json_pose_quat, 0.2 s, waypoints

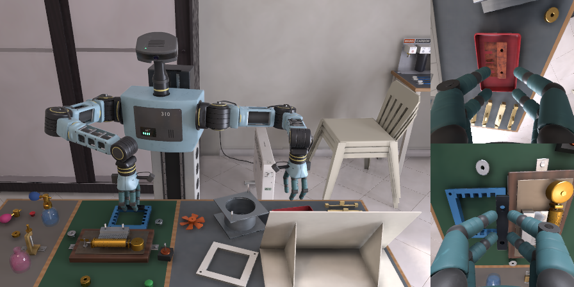R 443 -7 913, -1 1 -100, 99 15 -1, 12, tips 18 -14 131, 19 15 131, -19 14 131, -19 -15 131. L 275 551 920, 0 0 -100, -94 -35 0, 31, tips 19 23 131, 19 -24 131, -19 -23 131, -19 23 131. Base. Camera 1536 478 1733, -88 -15 -45, -17 99 0
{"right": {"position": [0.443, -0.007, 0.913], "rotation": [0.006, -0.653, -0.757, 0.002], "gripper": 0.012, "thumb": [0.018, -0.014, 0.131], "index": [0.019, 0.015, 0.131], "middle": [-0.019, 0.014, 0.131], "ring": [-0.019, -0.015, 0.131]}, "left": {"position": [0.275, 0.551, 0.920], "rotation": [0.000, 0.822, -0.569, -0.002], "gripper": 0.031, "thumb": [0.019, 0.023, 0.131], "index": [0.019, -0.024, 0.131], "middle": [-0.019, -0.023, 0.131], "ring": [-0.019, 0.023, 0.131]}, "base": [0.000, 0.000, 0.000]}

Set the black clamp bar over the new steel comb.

{"right": {"position": [0.494, -0.040, 0.911], "rotation": [0.001, -0.646, -0.763, -0.001], "gripper": 0.000, "thumb": [0.018, -0.008, 0.128], "index": [0.019, 0.005, 0.127], "middle": [-0.019, 0.005, 0.127], "ring": [-0.019, -0.005, 0.127]}, "left": {"index": [0.019, -0.023, 0.131]}}
